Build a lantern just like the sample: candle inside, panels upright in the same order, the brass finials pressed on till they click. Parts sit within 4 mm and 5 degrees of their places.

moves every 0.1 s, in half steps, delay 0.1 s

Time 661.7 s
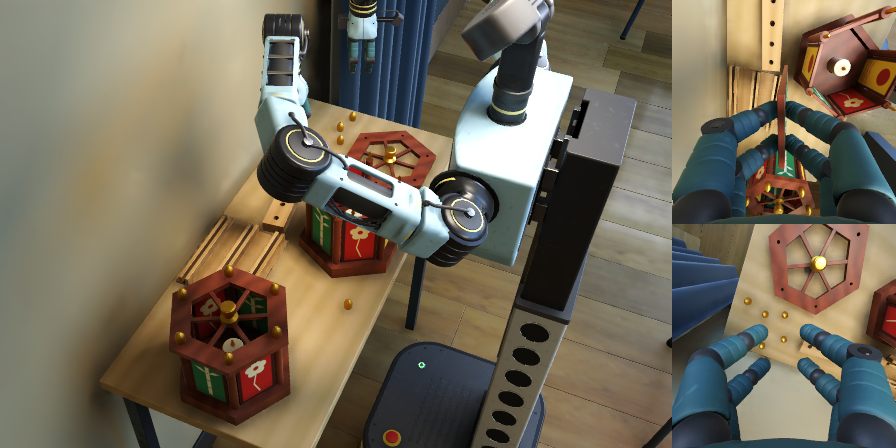C546 R521757628500600500506500400027t519478631i519522631m481521631r481478631e596709640 L485739547500600500599500484000t518506629i519491630m481491630r481506630e493693471

L630454569501430498500
L637454555503430500500
L642456541503430500500
L645460526503432500500
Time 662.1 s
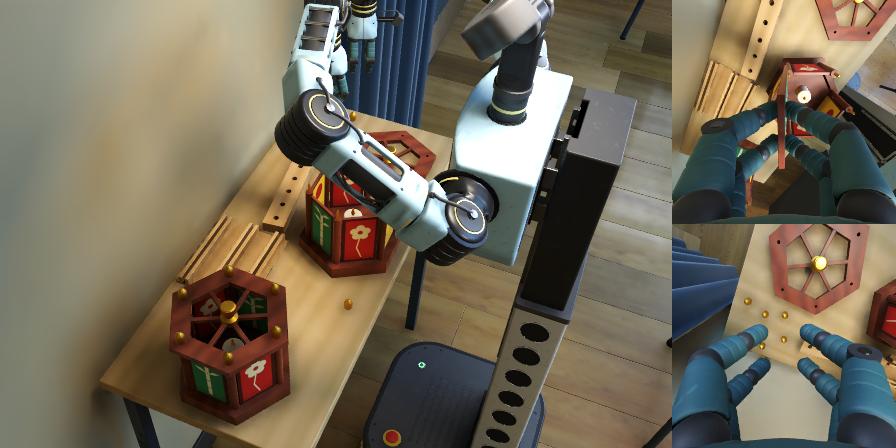C546 R521757628500600500506500400027t519478631i519522631m481521631r481478631e596709640 L504732559500600500598500519000t518506629i519491630m481491630r481506630e500685482

L644474514501438498500
L633508503501448498500e543464523
L616548496501458498500
L589590492501470498500
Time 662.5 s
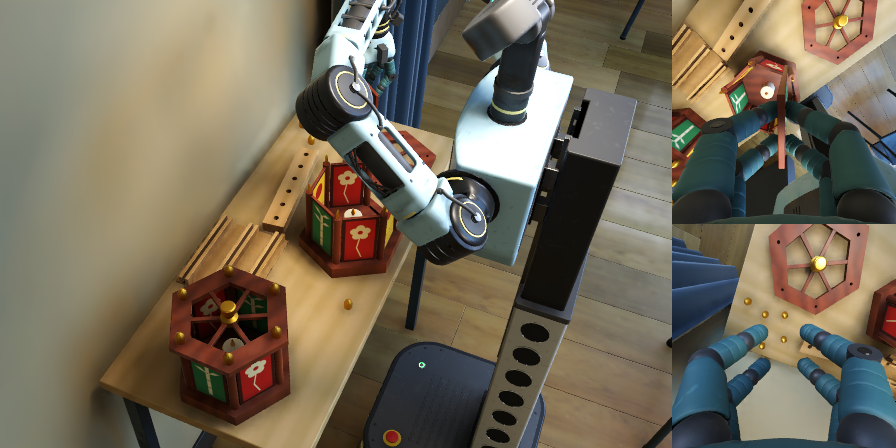C546 R521757628500600500506500400027t519478631i519522631m481521631r481478631e596709640 L526727562499600500586500550000t518506629i519491630m481491630r481506630e508678488

L564622489501480498500
L541642490500488497500
L529648491
L517650493t500470479i500543460e489538536
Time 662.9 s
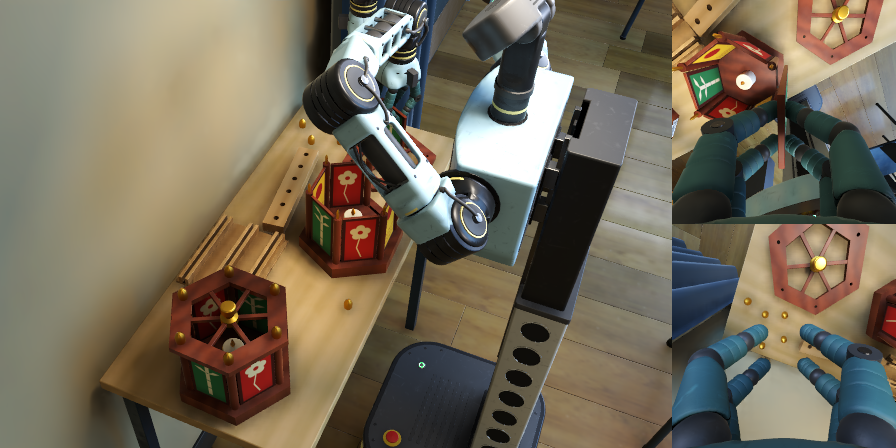C546 R521757628500600500506500400027t519478631i519522631m481521631r481478631e596709640 L537743561499600500579500562000t518506629i519491630m481491630r481506630e509679491

L512644494500498500500
L506622495
L503592495
L501558496
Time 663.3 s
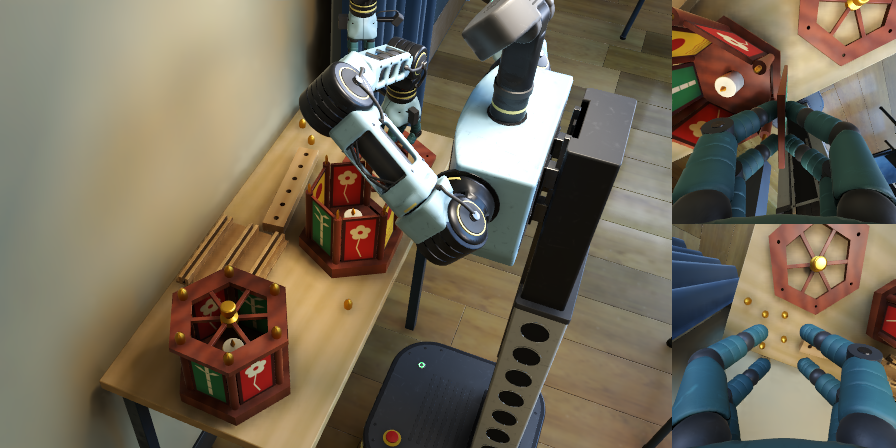C546 R521757628500600500506500400027t519478631i519522631m481521631r481478631e596709640 L539765561500600500578500563000t518506630i519491630m481491630r481506630e508685496

L501532496
hold
hold
hold
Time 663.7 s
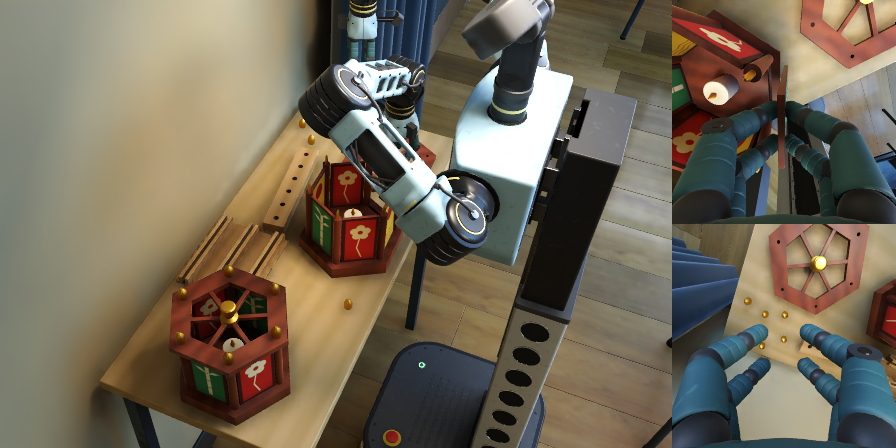C546 R521757628500600500506500400027t519478631i519522631m481521631r481478631e596709640 L539773561500600500578500563000t518506630i519491630m481491630r481506630e507687499

L501500498
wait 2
L492502487498500503500
L483504478497500505500
L483504478495500507500
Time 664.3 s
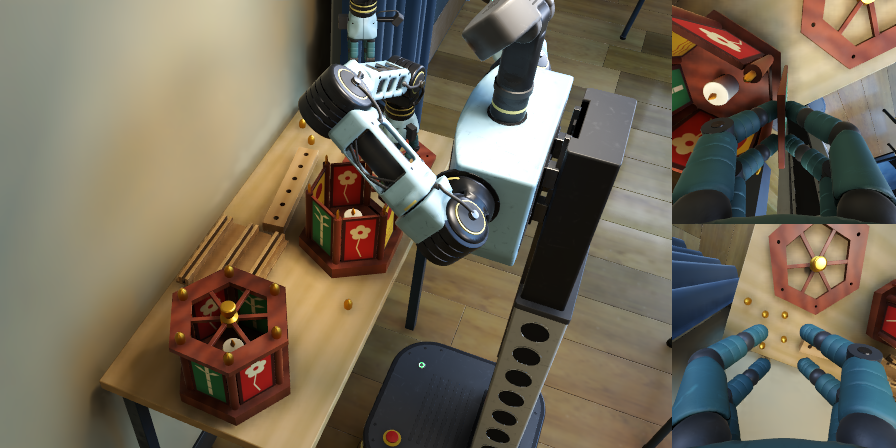C546 R521757628500600500506500400027t519478631i519522631m481521631r481478631e596709640 L539774560499600499578501563000t518506630i519491630m481491630r481506630e507687499

L489502485
hold
L499498494
hold
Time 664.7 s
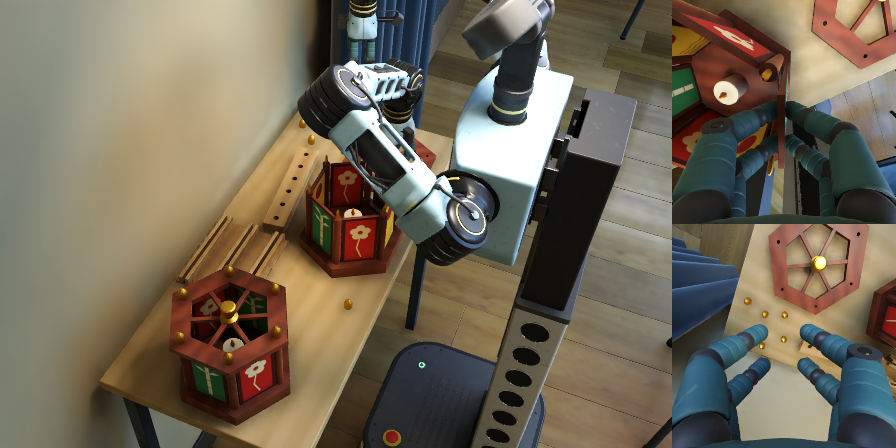C546 R521757628500600500506500400027t519478631i519522631m481521631r481478631e596709640 L537774558497600498578504563000t518506630i519491630m481491630r481506630e507686498

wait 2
L496500495t500471480i500543459
L493502493
L491502489
L489502488
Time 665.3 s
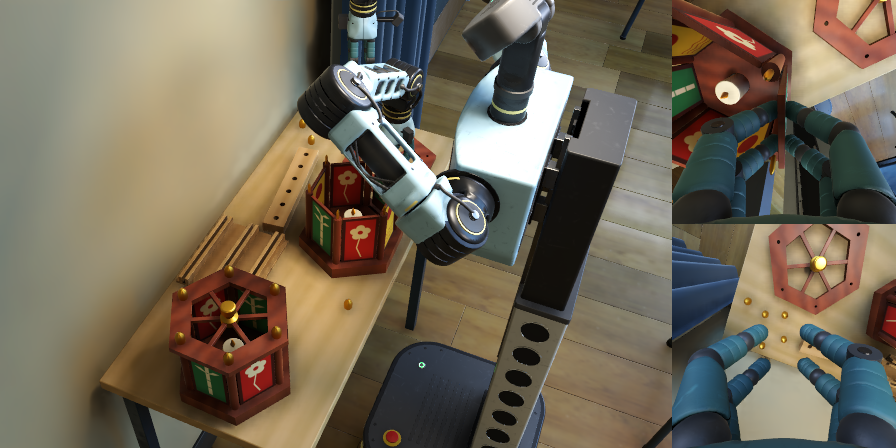C546 R521757628500600500506500400027t519478631i519522631m481521631r481478631e596709640 L536774558497600498578504563000t518506630i519491630m481491630r481506630e507686497

L492502490
L494504491
L497508493
L501510496
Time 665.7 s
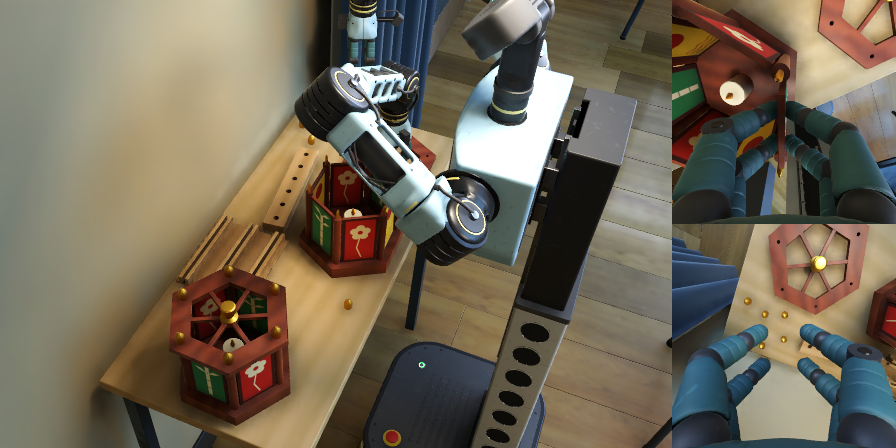C546 R521757628500600500506500400027t519478631i519522631m481521631r481478631e596709640 L535775557497600498578504563000t518506630i519491630m481491630r481506630e506686496

L500512497
L501514498
L501514498
L502514497
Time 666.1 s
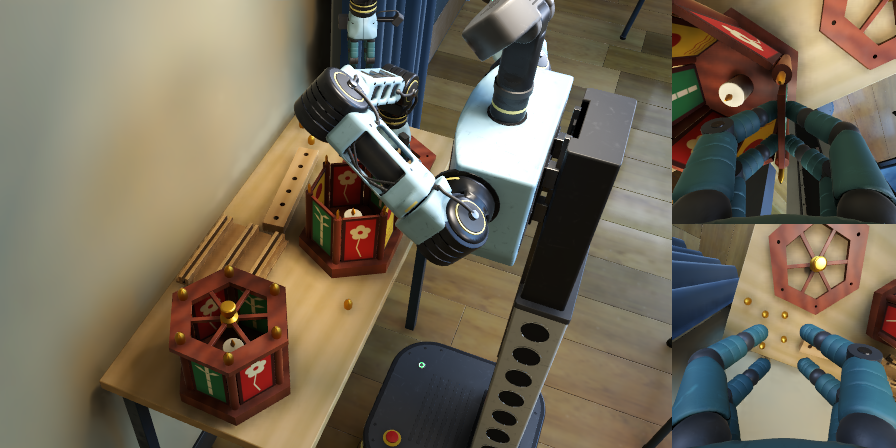C546 R521757628500600500506500400027t519478631i519522631m481521631r481478631e596709640 L535776557497600498578504563000t518506630i519491630m481491630r481506630e506687496

L502514497
L502514497
L501514498
L501514498
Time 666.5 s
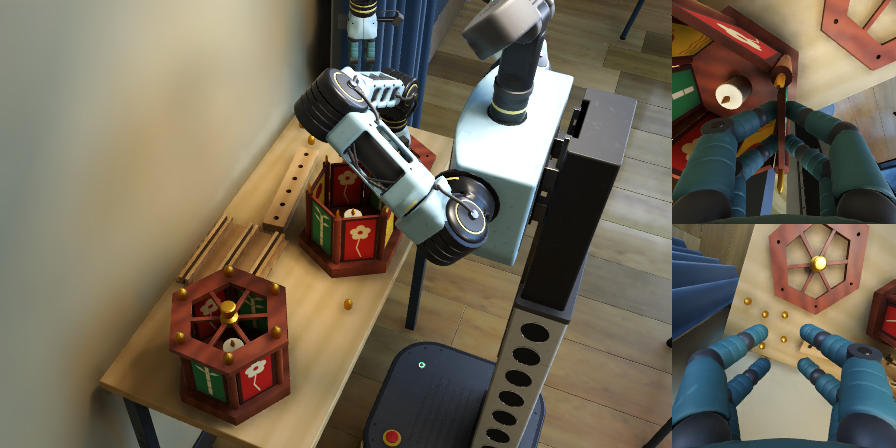C546 R521757628500600500506500400027t519478631i519522631m481521631r481478631e596709640 L535779556497600497577504563000t518506630i519491630m481491630r481506630e506688497

hold
hold
L501502496
hold
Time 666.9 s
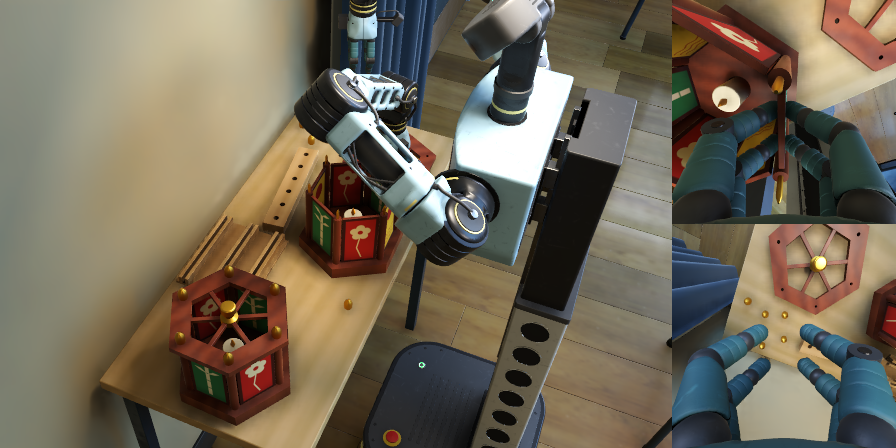C546 R521757628500600500506500400027t519478631i519522631m481521631r481478631e596709640 L535781557497600498578504563000t518506630i519491630m481491630r481506630e506689498

Li500543458m500544459
hold
R502500497t500495500i500504500m500505500r500495500 Lt500476485i500538468m500538469r500464470
R509520487t500493500i500507500m500508500r500492500 Lt500490495i500517491m500517491r500484491
R519544477500498500500r500493500 L501502498t500501500i500499500m500499500r500501500
R533578464500496500500 L501500498t500503500i500497500m500497500r500503500
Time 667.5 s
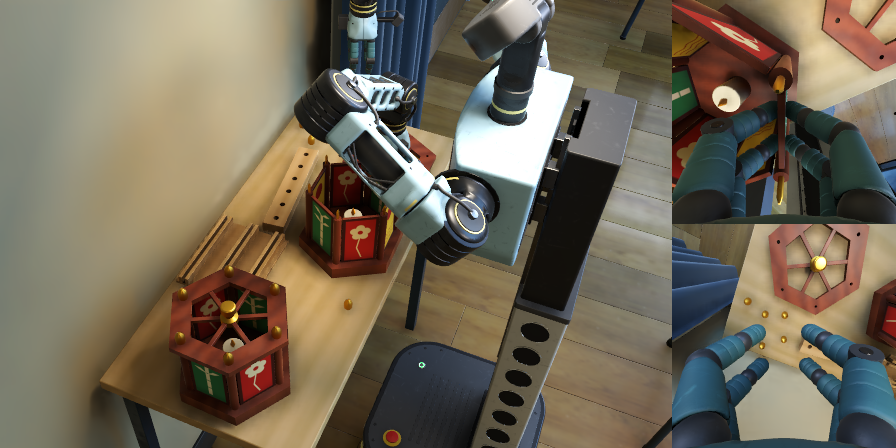C546 R521758627500600500506500400034t519475631i519525631m481524631r481475631e596709640 L535781556497600498578504563000t518506630i519491630m481491630r481506630e506689498

R543606452 L501498498t500505500i500495500m500495500r500504500
R551624445500494500500 L502478497t500510500i500491500m500491500r500511500
R555632439500492500500 L501454496t500511501i500491501m500491501r500511501
R555632439500492500500 L494432488t500507501i500495501m500495501r500508501
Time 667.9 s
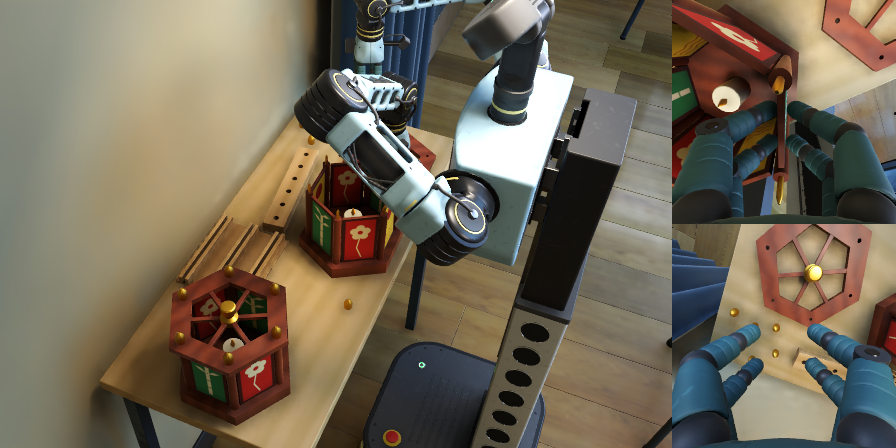C546 R526772622500600500508500400041t519471631i519529631m481529631r481471631e600714641 L535780557497600498578504563010t518512630i519486630m481486630r481511630e506689498

R554630438500492500500 L483420478
R548612446 L462424454e484468425
R538590456e500516500 L439436430501500498500t500503500i500498500m500498500r500503500e475472399
R525556471 L421450408
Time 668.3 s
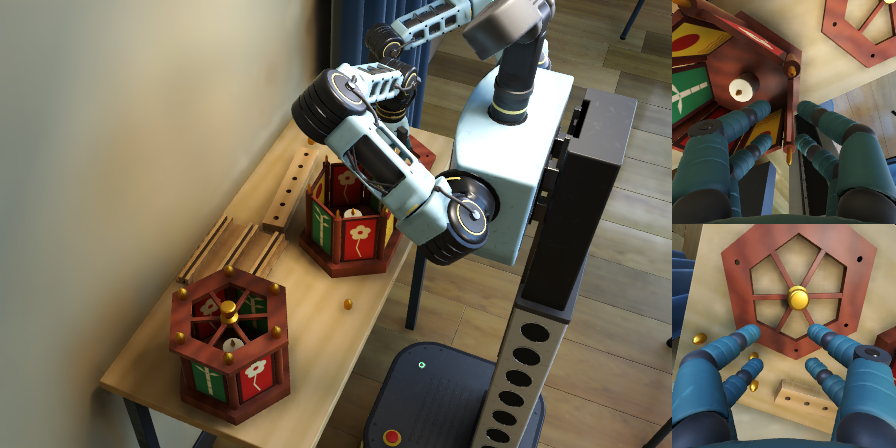C546 R534792613500600501512501401041t519471631i519529631m481529631r481471631e603720641 L533770554497600498577504563022t518519631i519480631m481481631r481519631e505685491

L409462397
R507510490 L403472390
L405478389498500499500i500499500m500499500
L403484388500500497500e487518362
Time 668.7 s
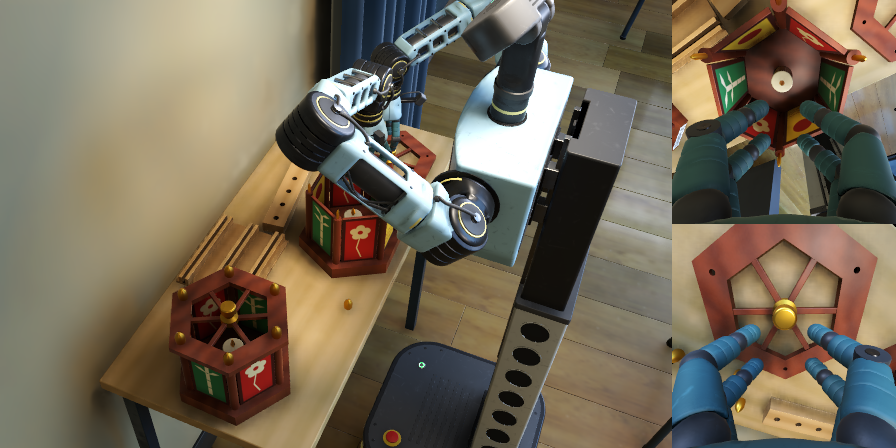C546 R537799609500600500513500401041t519471631i519529631m481529631r481471631e603721641 L519763540498600499578502563027t518522631i519479631m481479631r481521631e500682472

L403486388
L401488387
L401488387500500500500
L404490386
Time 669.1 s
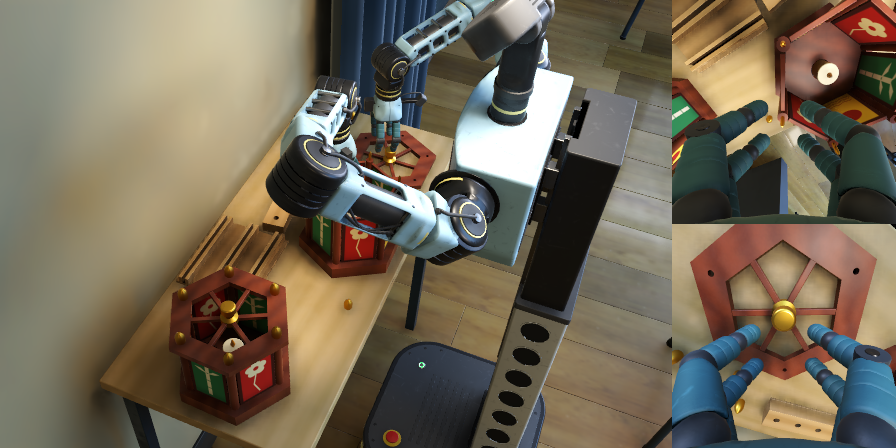C546 R537799609500600500513500401041t519471631i519529631m481529631r481471631e603720641 L504760524499600500578501563027t518522631i519478631m481478631r481522631e498686451

L403490388500500500500
L405490389e529544403
L407490393498500499500e530540416
L421492408e527530438
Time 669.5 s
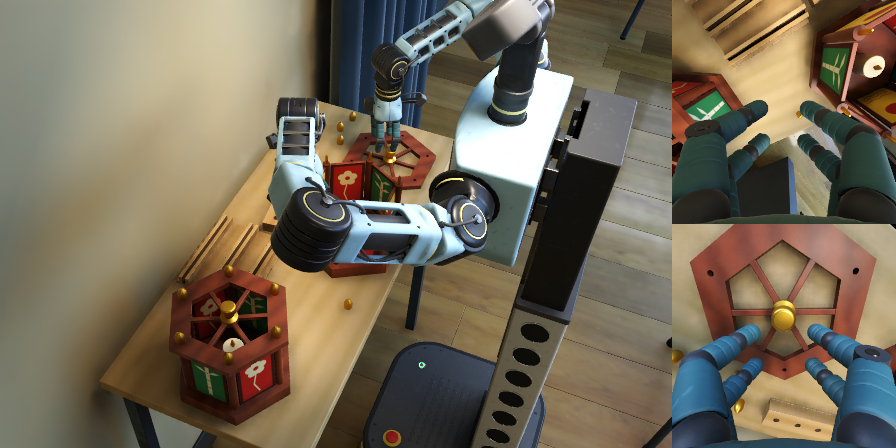C546 R537799609500600500513500401041t519471631i519529631m481529631r481471631e603720641 L489758508500600501578500563028t518522631i519478631m481478631r481522631e501693432

L437494426
L459496451
hold
L492498487499500502500
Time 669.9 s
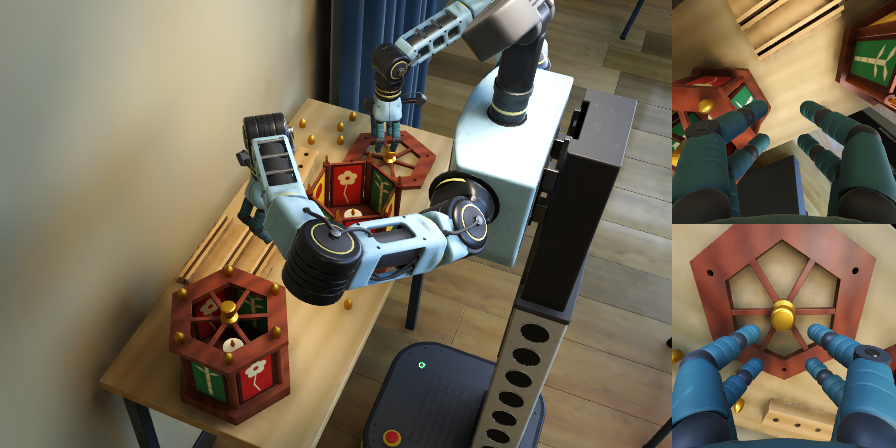C546 R537799609500600500513500401041t519471631i519529631m481529631r481471631e603720641 L478757496501600501578499563028t518522631i519478631m481478631r481522631e504697424

hold
hold
hold
R501520498
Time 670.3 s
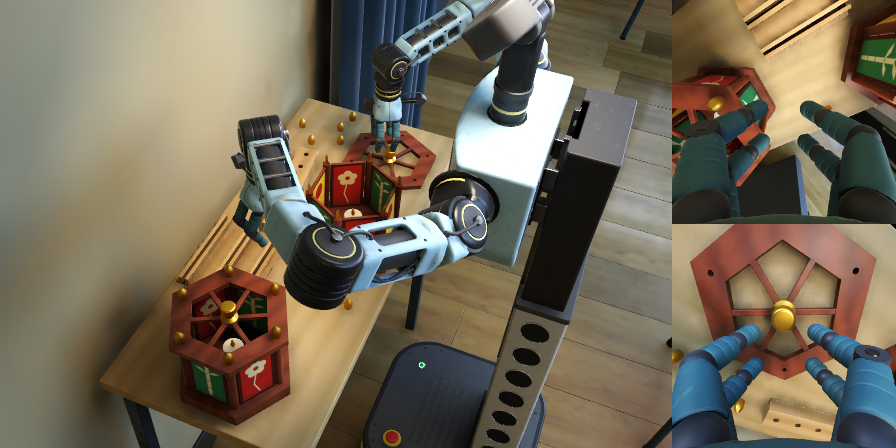C546 R537799609500600500513500401041t519471631i519529631m481529631r481471631e603720641 L477757494500600500578500563028t518522631i519478631m481478631r481522631e505698423

R501540498
R501554498
R502554501500498500500t500506500i500494500m500495500r500506500e484518501 Le498500503
R502540501t500512500i500488500m500489500r500512500
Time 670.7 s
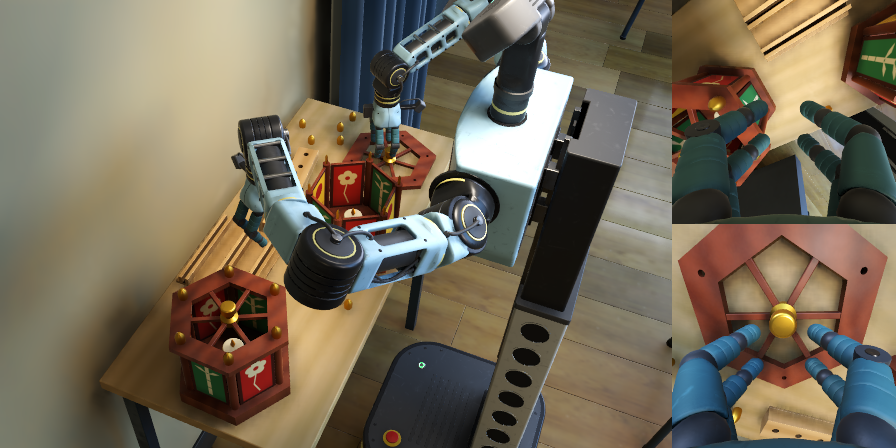C546 R537805609500600500513500401041t519471631i519529631m481529631r481471631e601721641 L477757494500600500578500563028t518522631i519478631m481478631r481522631e505698423

R503526500t500512500i500487500m500489500r500512500
Rt500511500i500488500m500489500r500512500
Rt500500499i500499499m500496500r500505500
Rt500500499i500500499m500496500r500505500
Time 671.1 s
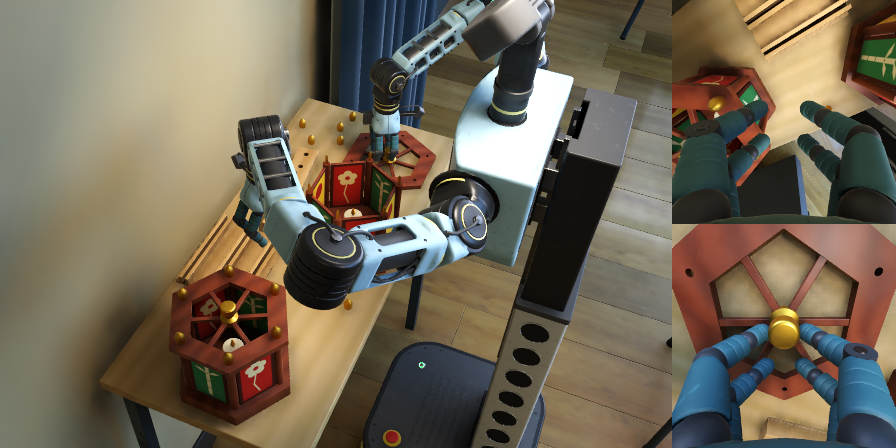C546 R537809609500600500514500401023t519481632i519520632m481518631r481484631e599723641 L477757494500600500578500563028t518522631i519478631m481478631r481522631e505698423

Rt500506498i500492497m500497499r500504499
Rt500515496i500480494m500486495r500514494
Rt500521492i500471488m500477489r500523488
R501496498t500523490i500468484m500476487r500523486
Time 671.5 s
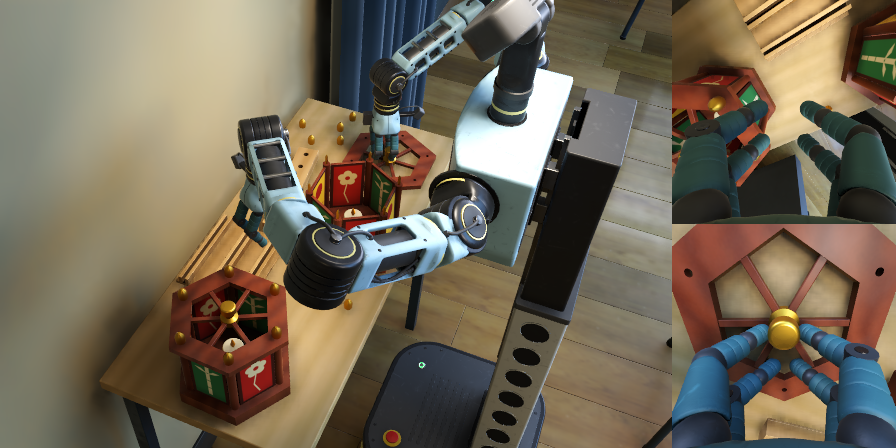C546 R537809609500600500514500401022t519481631i519519632m481510629r481492629e599723641 L477757494500600500578500563028t518522631i519478631m481478631r481522631e505698423

R501478498i500468484m500483490r500516490
R501454498m500484491
R501416496t500521491
R499382492
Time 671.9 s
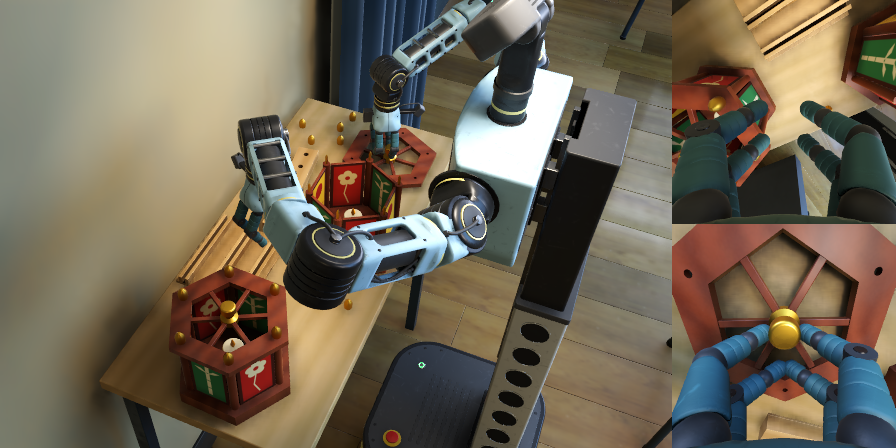C546 R537805609500600500514500401021t519482631i519519632m481506627r481496627e600723641 L477757494500600500578500563028t518522631i519478631m481478631r481522631e505698423

R498362486
R495352479
R492350470
R488352458
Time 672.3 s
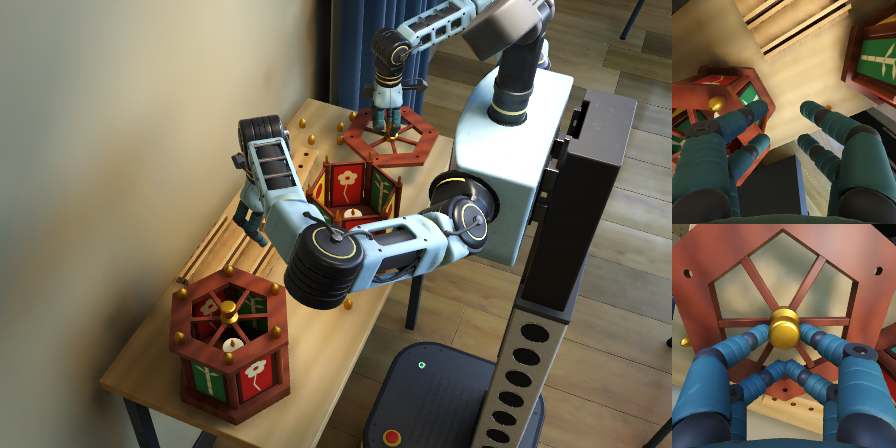C546 R536786607500600500514500401021t519482631i519519632m481506627r481496627e604720641 L477757494500600500578500563028t518522631i519478631m481478631r481522631e505698423

R483358441e452444495
R477366428
R471382409
R467400391500498500500
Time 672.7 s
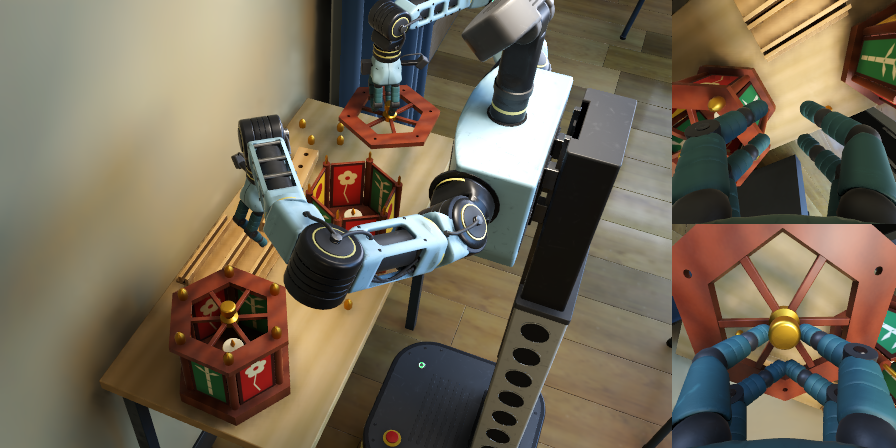C546 R533765599500600501514501401021t519482631i519519632m481506627r481496627e599713641 L477757494500600500578500563028t518522631i519478631m481478631r481522631e505698423

R461424375
R457446362
R455466356497498500500e373438437
R453482352
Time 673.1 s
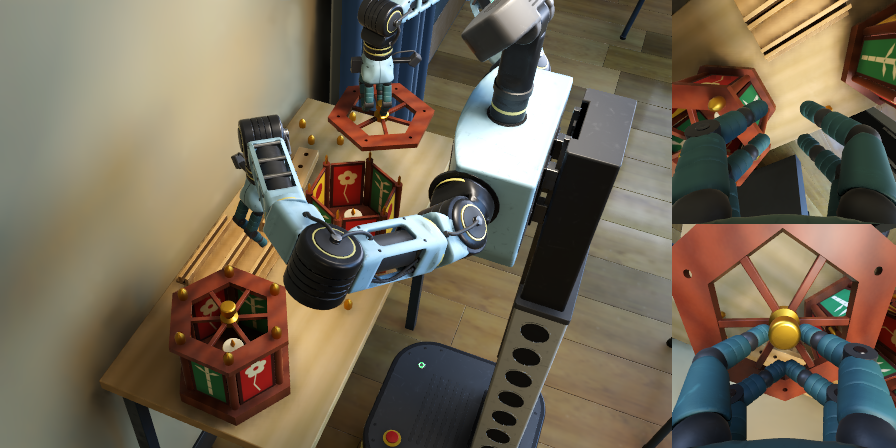C546 R527753581500600501514501401021t519482631i519519632m481506627r481496627e583703636 L477757494500600500578500563028t518522631i519478631m481478631r481522631e505698423

R453494352497498500500
R453502352
R455512356497498500500
R459522364
